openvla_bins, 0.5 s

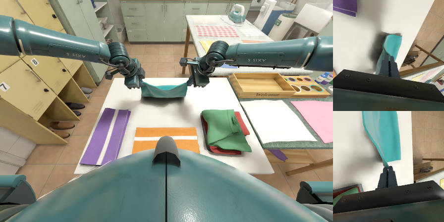R 111 -135 585, -24 22 94, -10 -97 20, 2. L -120 -129 584, 15 21 97, 0 -98 21, 3. Base. Head 0 52. Camera 1334, 0 -62 -78

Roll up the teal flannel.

128 175 129 123 122 118 0 128 175 129 122 128 128 0 128 128 128 128 128
